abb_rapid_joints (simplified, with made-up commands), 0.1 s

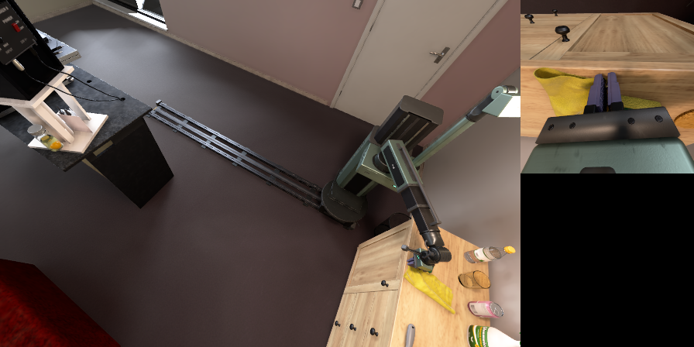R joints -31 98 98 -1 -86 -69, 570 312 814, 7 2 -100, -98 -17 -7, 7. Torso joints 526. Base. Camera 1193 -374 1937, -49 -22 -84, -52 85 8
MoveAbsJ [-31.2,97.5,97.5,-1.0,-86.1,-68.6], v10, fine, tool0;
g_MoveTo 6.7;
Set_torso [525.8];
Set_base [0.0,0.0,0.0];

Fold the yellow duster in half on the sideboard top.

MoveAbsJ [-31.2,99.4,99.5,-1.1,-86.2,-68.7], v80, fine, tool0;
g_MoveTo 5.1;
